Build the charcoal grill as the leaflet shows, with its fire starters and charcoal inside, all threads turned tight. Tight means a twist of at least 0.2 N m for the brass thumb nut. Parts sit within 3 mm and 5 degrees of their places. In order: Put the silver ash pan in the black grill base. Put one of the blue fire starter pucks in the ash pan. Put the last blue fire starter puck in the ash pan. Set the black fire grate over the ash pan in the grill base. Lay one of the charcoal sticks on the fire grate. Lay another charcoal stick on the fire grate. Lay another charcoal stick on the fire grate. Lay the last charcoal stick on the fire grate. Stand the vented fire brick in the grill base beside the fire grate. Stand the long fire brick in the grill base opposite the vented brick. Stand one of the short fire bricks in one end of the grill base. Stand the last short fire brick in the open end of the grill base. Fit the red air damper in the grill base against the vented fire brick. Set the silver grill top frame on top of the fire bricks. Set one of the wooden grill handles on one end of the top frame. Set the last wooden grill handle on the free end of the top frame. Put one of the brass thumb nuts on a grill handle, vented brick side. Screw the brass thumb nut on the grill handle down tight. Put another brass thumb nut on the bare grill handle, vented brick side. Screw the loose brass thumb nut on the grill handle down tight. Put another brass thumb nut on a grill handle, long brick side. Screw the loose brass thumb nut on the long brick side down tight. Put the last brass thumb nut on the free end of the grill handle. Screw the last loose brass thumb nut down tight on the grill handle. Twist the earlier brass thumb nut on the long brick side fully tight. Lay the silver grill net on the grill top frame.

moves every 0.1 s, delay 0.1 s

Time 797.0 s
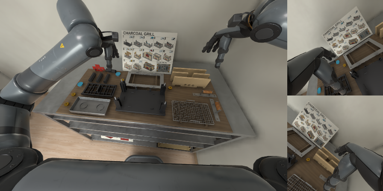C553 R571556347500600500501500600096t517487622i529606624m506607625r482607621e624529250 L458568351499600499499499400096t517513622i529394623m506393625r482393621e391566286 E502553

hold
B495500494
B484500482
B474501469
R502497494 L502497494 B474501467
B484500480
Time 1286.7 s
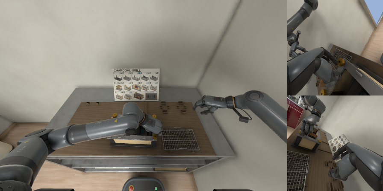C545 R579615336473595515417469547021t517521624i526572625m506544574r487540566e624578232 L512635309514596524405506532017t517475624i526426626m506456575r487460567e401594277 E500545

L485502479i500504499
L497501476i499511498
L516500475t500501500i499514497
R497499500 L523500489i499508498
L519501509i500500501
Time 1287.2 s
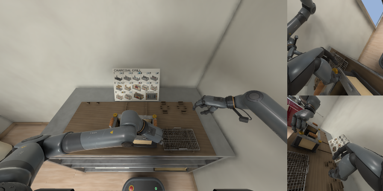C545 R579615336473595515417469547021t517521624i526572625m506544574r487540566e624578233 L517635300513596524405505532019t518480624i525433624m506456575r487460567e403598275 E500545

L516501520i500497501
L517500522t497495500
L503500522t498490499
R502500499 L481499522t500491499
L473500510t500497500
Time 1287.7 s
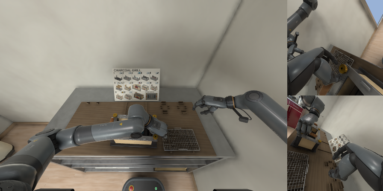C545 R579615336473595515417469547021t517521624i526572625m506544574r487540566e623578232 L516635309513596523405505532012t520471622i526430625m506456575r487460567e404596279 E500545

R497499500 L478500494t497505501
L484500482t499504500
L485501479t500502500e484500482
L497501477i499511499e496507488
L517501476i499514499
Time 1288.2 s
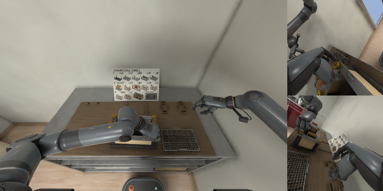C545 R579615336473595515417469547021t517521624i526572625m506544574r487540566e623578232 L510635302513596524405505531020t517477623i526426625m506456575r487460567e397596272 E500545

L524500489
L518500510i500501500
L515500521i500498500
L517500522i500497500
L504500521t497491499
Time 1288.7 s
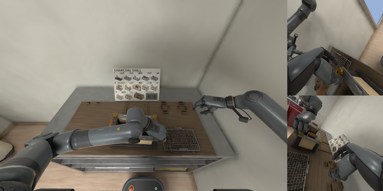C545 R579615336473595515417469547021t517521624i526572625m506544574r487540566e624578232 L520635305513596524405505531023t517483624i526431625m506456575r487460567e408599279 E500545

R502500499 L482500522t499491499
L473500510t500498500
R497499500 L477500495
L483501483t499505501
R500500501 L484501480
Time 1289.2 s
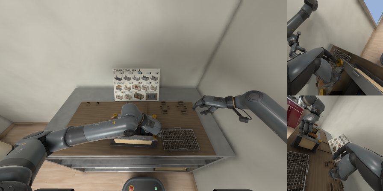C545 R579615336473595515417469547021t517521624i526572625m506544574r487540566e623578232 L511635307514596524405506532022t517476624i526420626m506456575r487460567e400595274 E500545

L486501484i499511499
L490500492i499514499
R497499500 L494500499i499513498
Li499511498
L501501503i499508498
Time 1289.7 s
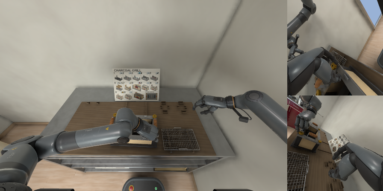C545 R579615336473595515417469547021t517521624i526572625m506544574r487540566e624578232 L508635302514596523405506532018t517478624i526431625m506456575r487460567e397594272 E500545

L513500496
L527500486
L529499492i500499501
L519500509i500495502
L514499519i500494501
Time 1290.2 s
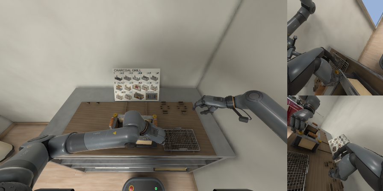C545 R579615337473595515417469547021t517521624i526572625m506544574r487540566e623578233 L517635301513596523405505532021t520483624i525435624m506456575r487460567e404599276 E500545

L516500522t496494499i501495501
R502501501 L504500523t496489498
L482500523t498489498
L473500510t500497500
L478499494
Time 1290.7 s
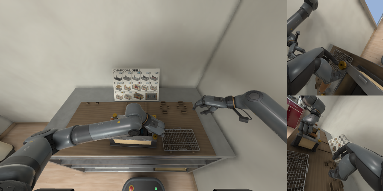C545 R579615336473595515417469547021t517521624i526572625m506544574r487540566e622578233 L513635310513596524405505532012t518472622i526430625m506456575r487460567e402595278 E500545

L483500482t498506501
L484501480t500503500
L497501477i499511498
L517501476i499514498
R497499500 L524500489
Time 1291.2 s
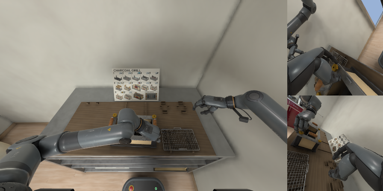C545 R579615337473595515417469547021t517521624i526572625m506544574r487540566e624579233 L513635300513596524405505532018t517477623i526430625m506456575r487460567e401597273 E500545

L519500510i500501500
L515500520i500498500
R502501501 L517500522t497495500
L504500522t497490500
R502500499 L482500522t499491500e487491498
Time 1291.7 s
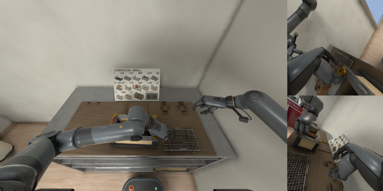C545 R579615336473595515417469547021t517521624i526572625m506544574r487540566e623578232 L520635307513596523405505532019t517479624i526431624m506456575r487460567e408598279 E500545

L472500509t500498500
R497499500 L477500494
L483501483t498505500
L484502479t500502500i500504500
L497501477i499511499
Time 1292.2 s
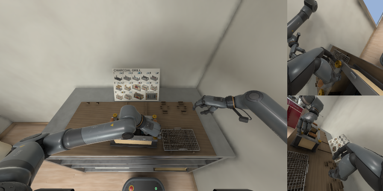C545 R579615336473595515417469547021t517521624i526572625m506544574r487540566e623578232 L509635304514596524405506532023t516477624i527420626m506456575r487460567e398595272 E500545

L517501476i499514499
L524500489
L519500510i500501500
L515500520i500498500
L517500522t496495499i500497500
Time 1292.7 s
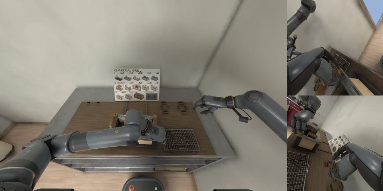C545 R579615337473595515417469547021t517521624i526572625m506544574r487540566e624579233 L518635303513596524405505531025t519485624i525432625m506456575r487460567e406599277 E500545

R502501500 L504500522t497490499
L481500522t499491499
L473500510t500497500
R497499500 L478500494t497505501
L483500483t499504500
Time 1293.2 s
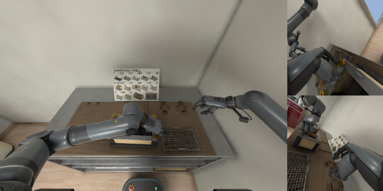C545 R579615336473595515417469547021t517521624i526572625m506544574r487540566e623579232 L512635309514596524405506532017t517475623i526427625m506456575r487460567e402596276 E500545

L484501479
L497501477i499511499
L517501476i499514499
R497499500 L524500489
L519500509i500501500
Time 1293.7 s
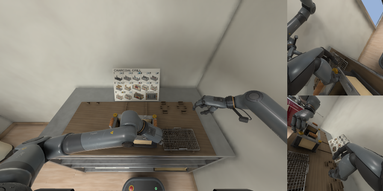C545 R579615337473595515417469547021t517521624i526572625m506544574r487540566e624579233 L516636299513596524405505532017t517478623i525432625m506456575r487460567e404599274 E500545

R502501501 L516500520i500498500
L517500522t497495500i500497500
L508500517t498490500
R502500500 L493500511t500490499
L484500501t500497500
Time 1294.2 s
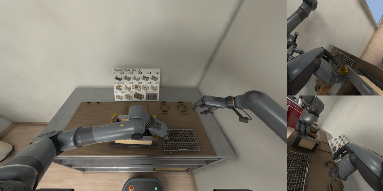C545 R579615336473595515417469547021t517521624i526572625m506544574r487540566e623578232 L518636308513596523405505532017t516476624i526430625m506456575r487460567e406598278 E500545

L484499491t500501500
L489499490
L496500495
hold
hold
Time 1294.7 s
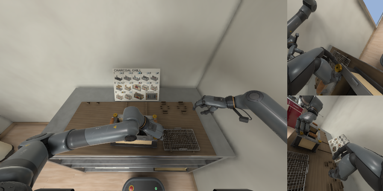C545 R579615336473595515417469547021t517521624i526572625m506544574r487540566e623579232 L515635305513596524405505532018t516477624i526430625m506456575r487460567e403597276 E500545

hold
hold
hold
L504500507
R500500500 L507500514499500500500
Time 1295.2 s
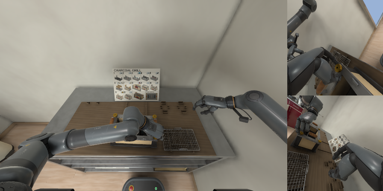C545 R579615336473595515417469547021t517521624i526572625m506544574r487540566e624579232 L515636306513596524405505532018t516477624i526430625m506456575r487460567e404597277 E500545

L500499517
L490499514e494497498
L486500499e489499491
L487501485
L486501479
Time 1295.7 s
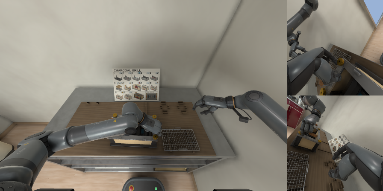C545 R579615336473595515417469547021t517521624i526572625m506544574r487540566e623579232 L512635309514596523405506531021t516477624i526425626m506456575r487460567e401596275 E500545

L486501476
L502501475i499512499
L521500479i499513499
L524500496i500505499
L518500514i500499500
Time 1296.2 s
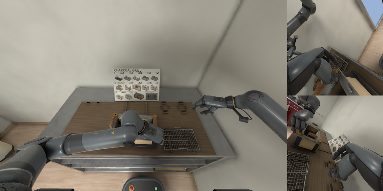C545 R579615336473595515417469547021t517521624i526572625m506544574r487540566e624579233 L517635300513596523405506532018t518479624i525433625m506456575r487460567e405600274 E500545

L516500521
L515501520t498493499
R501501500 L498500520t499490499
L478499518t500492499
L475499504t500499500
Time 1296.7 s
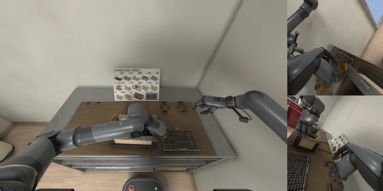C545 R579615336473595515417469547021t517521624i526572625m506544574r487540566e623579232 L516635309513597522405505532013t519473623i526430625m506456575r487460567e404597278 E500545

L481500489
L485501481
L487501479t500502500
L501501478i499510499
L517500481i499511498
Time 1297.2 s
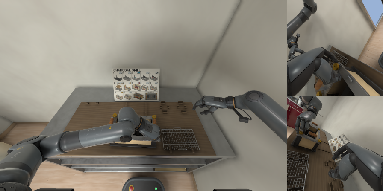C545 R579615336473595515417469547021t517521624i526572625m506544574r487540566e623579232 L511635302513596523405506532019t517477623i526428625m506456575r487460567e399597272 E500545

R498499501 L521500497i500504499
L516500514i500499500
L514500520
L515501521t494496500
L505501517t494491499
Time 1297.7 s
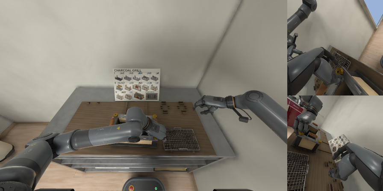C545 R579615336473595515417469547021t517521624i526572625m506544574r487540566e624579232 L520636306513597523405506532021t517480624i526430625m506456575r487460567e408599278 E500545

R502501500 L492500509t497492499
L485499497t500498500
R498498498 L486499488
L492500490t501502500
L498501497500499500500t501501500
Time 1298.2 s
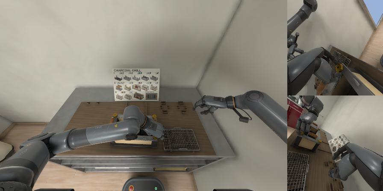C545 R579615336473595515417469547021t517521624i526572625m506544574r487540566e624579233 L515635305514596523405506532017t516477623i526430625m506456575r487460567e404598276 E500545

L501501501500493500500
R501501501 L501500500500486500500
L500499499500483500500
L500499499500482500500
L500500499501482500500
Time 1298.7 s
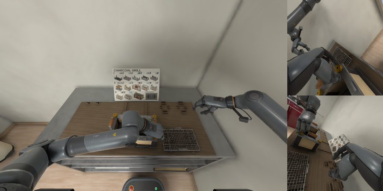C545 R579615336473595515417469547021t517521624i526572625m506544574r487540566e623579233 L514636305508596525401506509018t517477623i526430625m506456575r487460567e404603269 E500545

L501500500501482500500
L501500500500482500500
L501500500500483500500
L500499499501483500500
L500499499501484500500
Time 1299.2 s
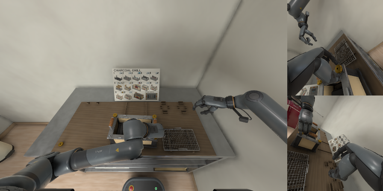C545 R579615336473595515417469547021t517521624i526572625m506544574r487540566e623579232 L514635305499596527403506476018t517477623i526430625m506456575r487460567e410612261 E500545

L500500500500489500500
hold
hold
hold
hold
